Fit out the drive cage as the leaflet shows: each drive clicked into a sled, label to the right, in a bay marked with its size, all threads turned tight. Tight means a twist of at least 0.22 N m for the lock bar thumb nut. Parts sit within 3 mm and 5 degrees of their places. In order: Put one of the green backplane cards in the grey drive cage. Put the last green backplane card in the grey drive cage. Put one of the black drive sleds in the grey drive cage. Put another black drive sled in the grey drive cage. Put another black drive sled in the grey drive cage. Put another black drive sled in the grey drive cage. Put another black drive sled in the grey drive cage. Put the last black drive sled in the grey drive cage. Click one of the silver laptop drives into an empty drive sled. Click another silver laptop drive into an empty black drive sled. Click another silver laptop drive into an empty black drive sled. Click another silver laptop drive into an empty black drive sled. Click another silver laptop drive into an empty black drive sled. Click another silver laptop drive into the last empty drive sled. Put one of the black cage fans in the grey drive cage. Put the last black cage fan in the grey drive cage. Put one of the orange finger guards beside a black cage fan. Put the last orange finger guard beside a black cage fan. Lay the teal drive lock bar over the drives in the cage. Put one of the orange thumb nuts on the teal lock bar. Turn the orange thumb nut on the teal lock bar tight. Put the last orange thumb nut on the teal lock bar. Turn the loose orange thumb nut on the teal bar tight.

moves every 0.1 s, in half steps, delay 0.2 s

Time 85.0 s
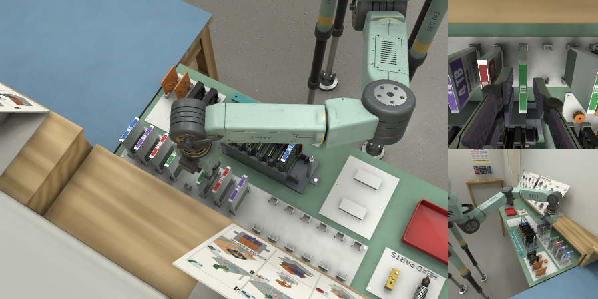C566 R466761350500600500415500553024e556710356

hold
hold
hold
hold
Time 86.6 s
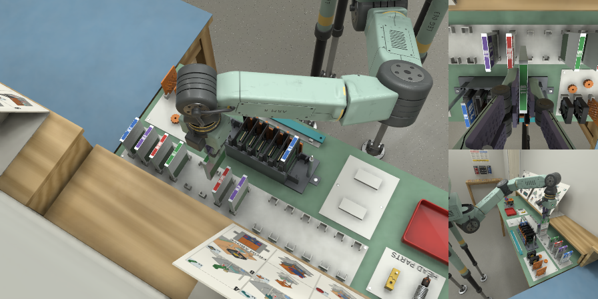C566 R475735353499600500415500553009e561700360

R596496530
R599502530e596498511
R591506528e588502513
R579510525
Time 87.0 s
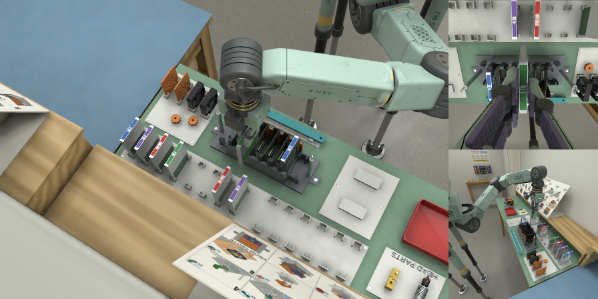C566 R494731359499600499415500553009e578696361

R554520517
R527526508
R507518503
R500506500
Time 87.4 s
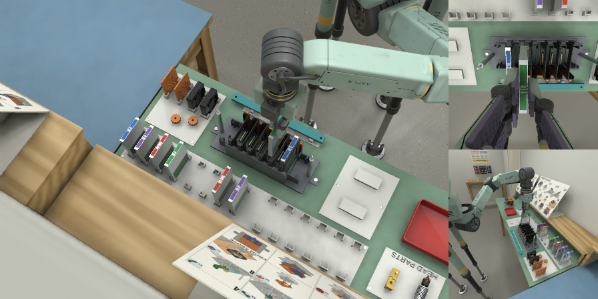C566 R509733364499600499415500553009e595698364

hold
hold
R500508500
R500516500
R500522500
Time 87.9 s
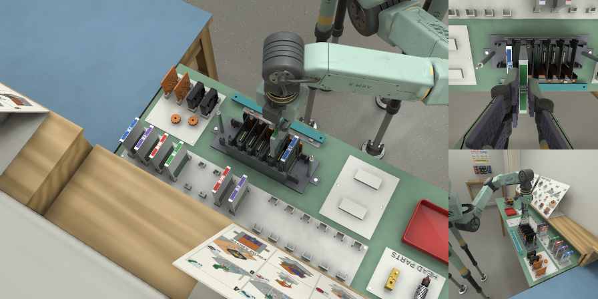C566 R509735364500600500415500552009e596699364

R500528500
R500542500
R501552502
R500554500
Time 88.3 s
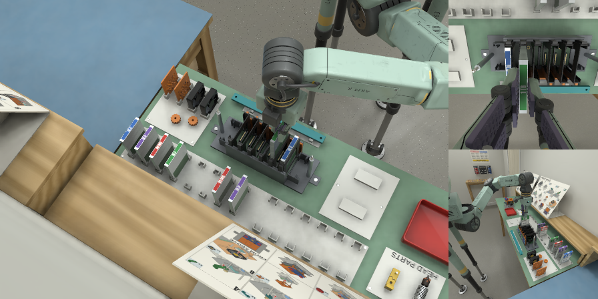C566 R509740364500600500415500553009e597701363

R500552500e508518494
R500548500
R500540500
R500532500
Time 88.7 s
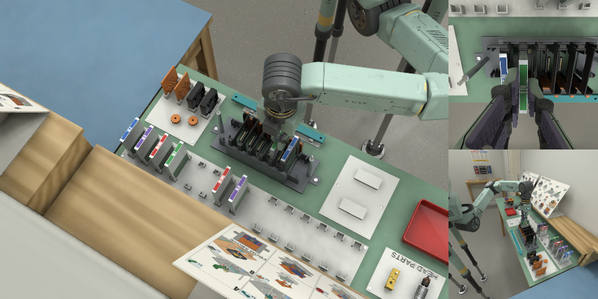C566 R509752364500600500415500553009e598706361

R500522500
R502520499
R500524500
R500526500
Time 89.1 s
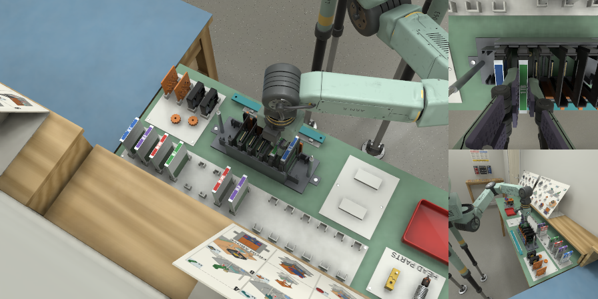C566 R509758364500600500415500553009e599709360

R500524500
R502514499
R502502499
R500490500
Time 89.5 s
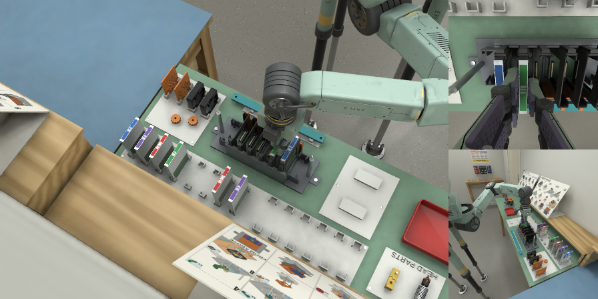C566 R509758364499600499415500552009e599709360

R501482502
R501484502
hold
hold
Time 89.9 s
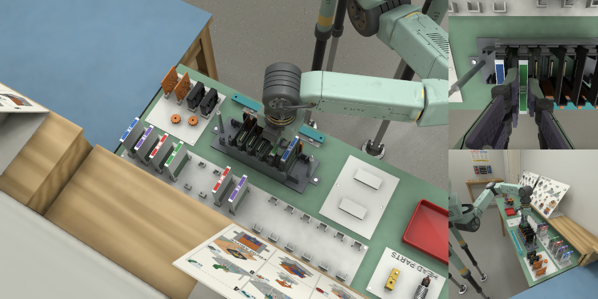C566 R509757364500600500415500553009e599709360

R500498500
hold
R500504500
R500510500
R500512500
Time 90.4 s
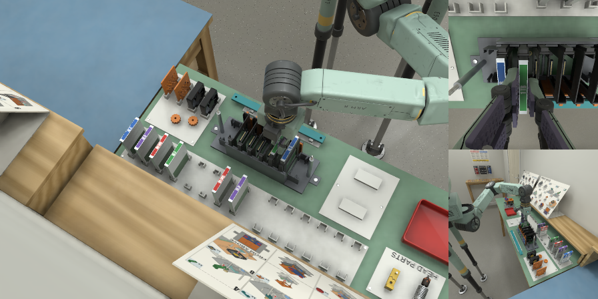C566 R509756364500600499415500552009e599708360

R501512502502500499510
R501506502500500500505
R500502500
hold
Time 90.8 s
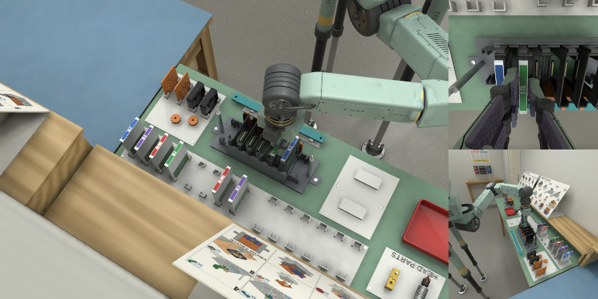C566 R509759364500600500415500553013e599709360

hold
hold
R500486500
R499472498
R489464491
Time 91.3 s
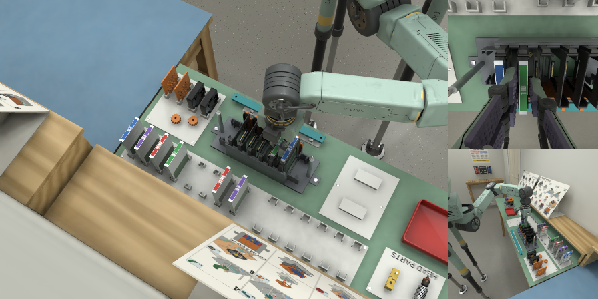C566 R509758364500600500415500553014e599709360

R477464477500500500510
R458478458
R440494442
R431502433
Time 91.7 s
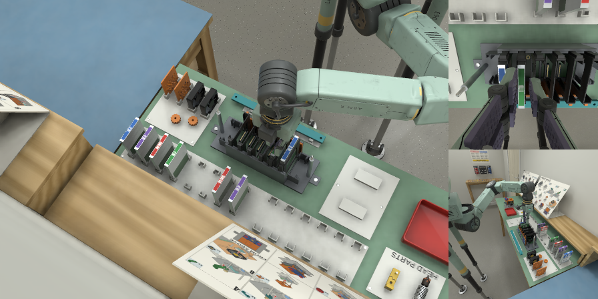C566 R506751360500600500415500553016e596707360

R432502430e430500489
R435504435
R446510444
R464520464
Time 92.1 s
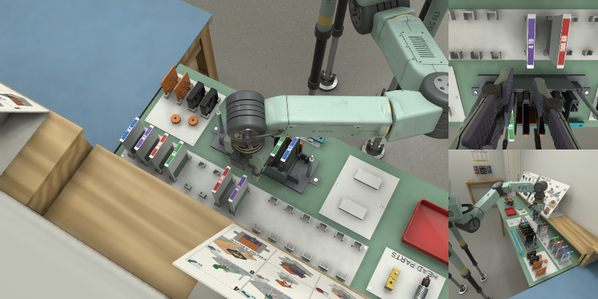C566 R491751346500600501415500552024e581707357

R483524482
R494516494
hold
hold
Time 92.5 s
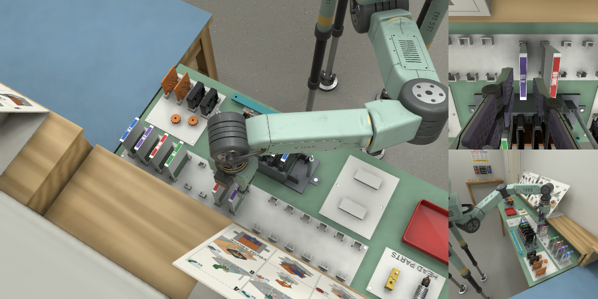C566 R485755339500600500415500553024e572709355

hold
R500512500
R500524500
R500530500
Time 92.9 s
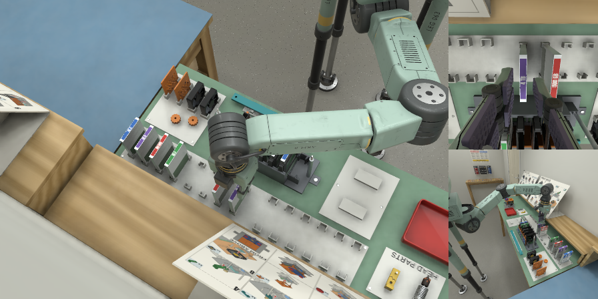C566 R485755339500600500415500553024e573710355

R500526500500498500500
R500516500
hold
hold
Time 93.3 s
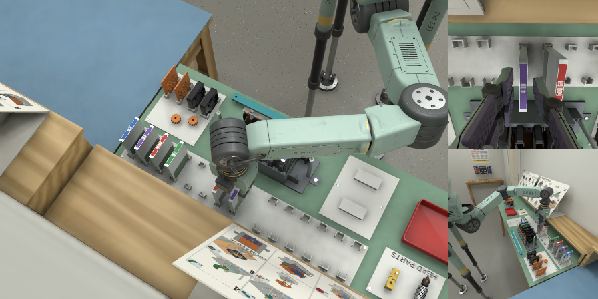C566 R485761339500600500414500552024e573712354

R500500500500500500476
hold
hold
hold
hold
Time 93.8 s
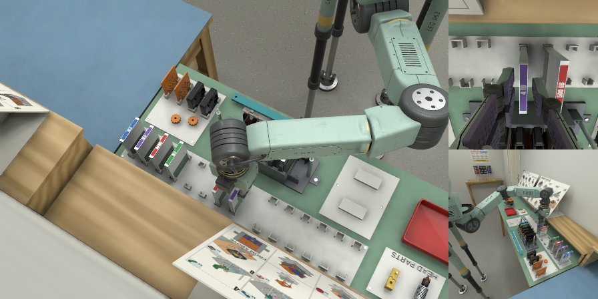C566 R485761339500600500414500552019e573712354

hold
hold
hold
hold
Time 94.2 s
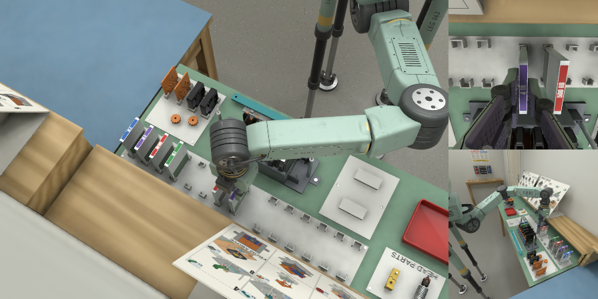C566 R485761339500600500414500552009e573712354

hold
R500486500
R500472500
R502456503
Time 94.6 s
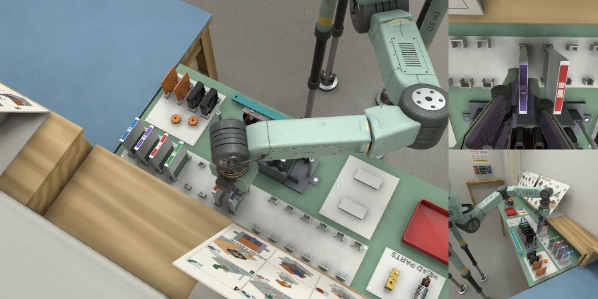C566 R485761339500600500414500552009e573712354

R506444508
R514428522
R523420535
R531416547
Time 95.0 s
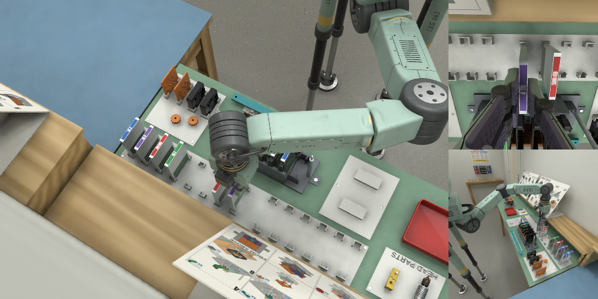C566 R485752340500600500414500552009e573708355

R537424552
R545446564
R550470575e548476518
R549492573e552484516
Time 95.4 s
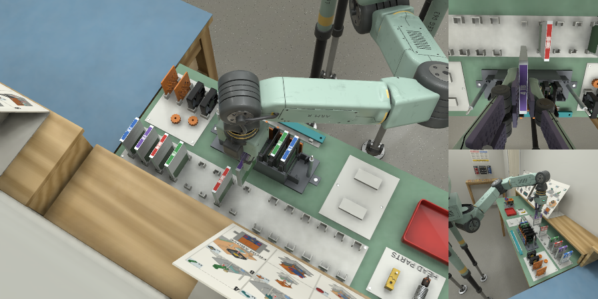C566 R492735349499600499414500552009e578700360

R546506566e547494512
R530518542e532504505
R514524522
R504518507
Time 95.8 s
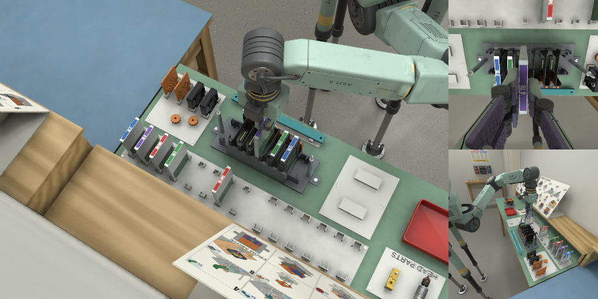C566 R502732365500600499414500552009e589696363

R501508502
hold
hold
R500506500500502500500
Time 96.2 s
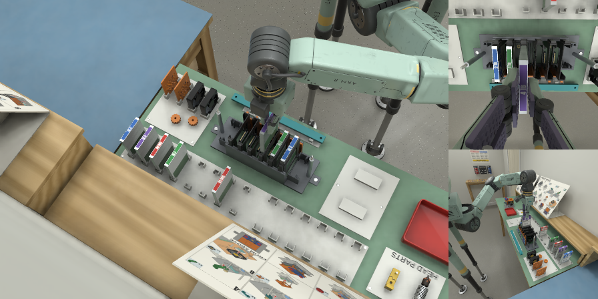C566 R504735367500600500414500552009e591698363

R501516502
R501524502
R500530500
R500540500
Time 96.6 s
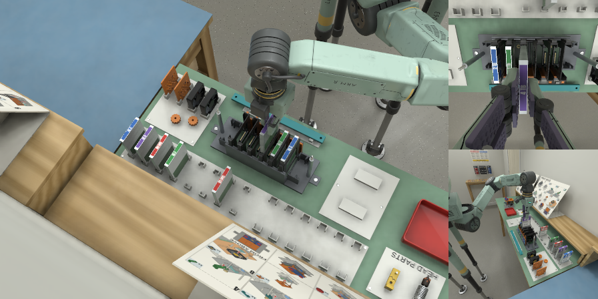C566 R504738368500600500415500552009e591698363

R500550500
R500554500
R500554500
R500548500
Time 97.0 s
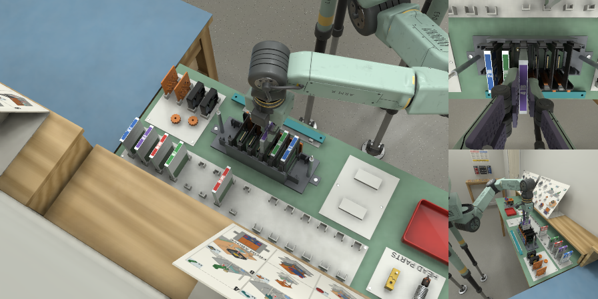C566 R504747367500600500415500552009e592702361

R500540500
R500530500
R501524502e504504499
R500520500
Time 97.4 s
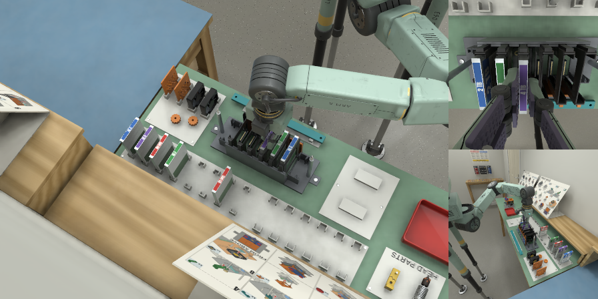C566 R504758367500600500415500552009e593707359

R500526500
hold
hold
R500514500
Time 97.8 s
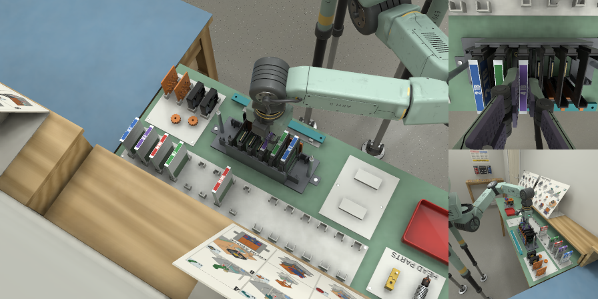C566 R504759367499600499415500552009e593707359

R500502500
R500490500
R501482502
R501482502
hold
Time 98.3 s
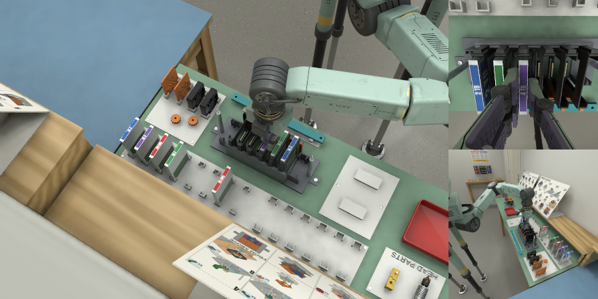C566 R504758367500600500415500552009e593707359

hold
hold
R500506500502500499500
R500510500
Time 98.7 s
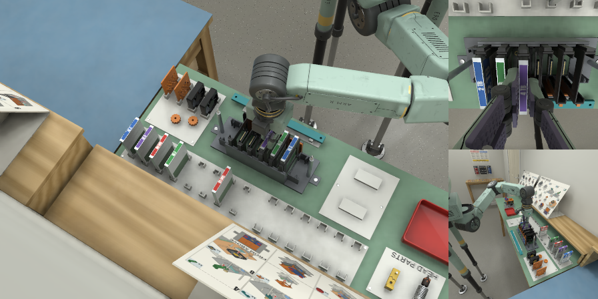C566 R504756367500600499415500552009e593706359

R501512502
R501512502502500499510
R501508502502500499505
hold
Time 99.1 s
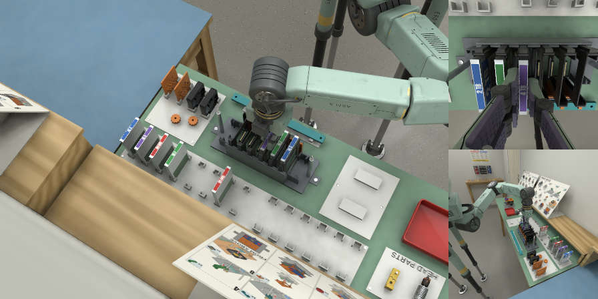C566 R504758367500600499415500552009e593707359

hold
hold
hold
R499482498
R494466499
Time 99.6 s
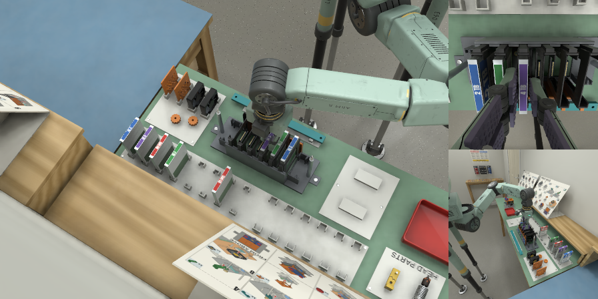C566 R504759368500600500415500552014e593708359

R477460498
R452468496500500500510
R420480491
R400496490
